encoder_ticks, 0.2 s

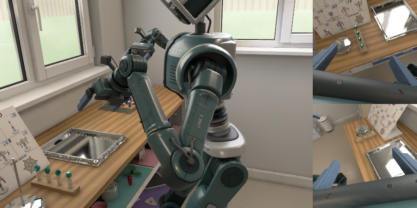R joints -41 56 75 141 -60 71 -25, 295 -286 403, 56 67 -49, 78 -63 3, 110. L joints 28 52 -3 144 -109 91 -1, 387 192 356, 59 -43 -68, -75 -60 -27, 110. Torso joints 434. Base. Camera 232 1056 660, -3 -94 -33, -100 5 -3
1577,2686,2897,3655,1365,2855,1759,110,2368,2639,2010,3685,811,3080,2035,110,434,0,0,2048

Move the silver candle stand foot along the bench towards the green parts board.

1577,2686,2897,3655,1365,2855,1759,110,2368,2640,2011,3685,811,3080,2035,110,434,14,26,2106
